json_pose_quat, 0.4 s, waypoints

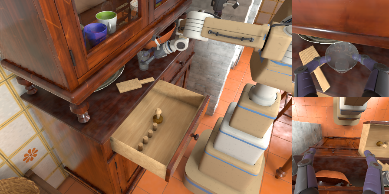R 346 -113 383, 0 0 -100, 0 100 0, 126, tips 0 -74 146, 0 74 147. L 614 171 256, 79 21 -57, 26 -97 1, 52, tips 0 38 136, 0 -31 130. Camera 123 956 885, 37 -61 -70, -86 -51 0
{"right": {"position": [0.346, -0.113, 0.383], "rotation": [0.001, 0.000, -1.000, 0.000], "gripper": 0.126, "thumb": [0.000, -0.074, 0.146], "index": [0.000, 0.074, 0.147]}, "left": {"position": [0.614, 0.171, 0.256], "rotation": [0.056, -0.878, -0.118, -0.460], "gripper": 0.052, "thumb": [0.000, 0.038, 0.136], "index": [0.000, -0.031, 0.130]}}

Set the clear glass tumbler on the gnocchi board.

{"right": {"position": [0.346, -0.112, 0.383], "rotation": [0.000, 0.000, -1.000, 0.000]}, "left": {"position": [0.616, 0.273, 0.255], "rotation": [0.057, -0.879, -0.118, -0.458], "gripper": 0.037, "thumb": [0.000, 0.025, 0.133], "index": [0.000, -0.015, 0.124]}}
